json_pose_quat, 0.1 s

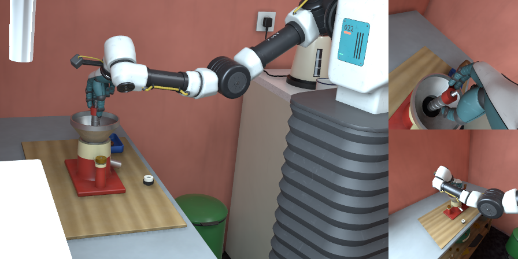R 583 -413 218, -1 -13 -99, -16 -98 13, 42, tips 15 18 124, 24 75 126, 7 76 125, -10 40 62, -22 39 57. Base. Camera 1273 969 714, -56 -76 -33, -82 57 8
{"arm": {"position": [0.583, -0.413, 0.218], "rotation": [0.065, 0.995, -0.082, -0.002], "gripper": 0.042, "thumb": [0.015, 0.018, 0.124], "index": [0.024, 0.075, 0.126], "middle": [0.007, 0.076, 0.125], "ring": [-0.010, 0.040, 0.062], "little": [-0.022, 0.039, 0.057]}, "base": [0.000, 0.000, 0.000]}

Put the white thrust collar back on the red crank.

{"arm": {"position": [0.584, -0.413, 0.235], "rotation": [0.065, 0.995, -0.082, -0.001], "gripper": 0.040, "thumb": [0.015, 0.020, 0.124], "index": [0.024, 0.074, 0.125], "middle": [0.007, 0.075, 0.125], "ring": [-0.010, 0.039, 0.065], "little": [-0.021, 0.039, 0.059]}}
